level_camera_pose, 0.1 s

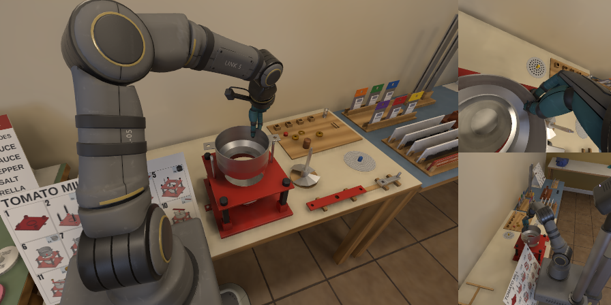R 50 405 514, -13 94 -32, 19 34 92, 0, tips 14 35 104, 16 45 102, 1 43 103. Base. Camera 1409, -4 68 73, 100 6 0
R513601379487594468519534592000t500500500i500500500m500500500 B500500500

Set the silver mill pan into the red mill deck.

R511601379491594467504534594000t502528485i501484491m503489493
